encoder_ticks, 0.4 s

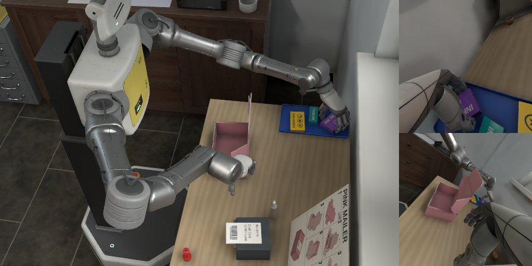R joints 89 84 -103 135 91 -28 -7, 498 -214 914, 0 0 -100, 32 95 0, 80, tips 11 3 134, 25 99 136, 7 99 135, -11 99 132. L joints 49 28 -31 64 54 -60 -12, 809 213 760, 0 0 -100, -81 59 0, 59, tips 12 -13 134, 25 -88 135, 7 -88 135, -11 -89 132. Torso joints 667. Base. Camera 631 -1152 2259, -17 63 -76, 98 18 -6
3064,3000,878,3589,3079,1733,1974,80,11,3,134,25,99,136,7,99,135,-11,99,132,2606,2362,1691,2771,2658,1366,1912,59,12,-13,134,25,-88,135,7,-88,135,-11,-89,132,667,0,0,2048

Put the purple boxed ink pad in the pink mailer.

3064,3000,878,3590,3079,1733,1974,80,11,3,134,25,99,135,6,99,135,-11,99,132,2607,2363,1691,2774,2658,1363,1914,44,13,-28,132,25,-79,134,7,-84,135,-11,-86,132,667,0,0,2048
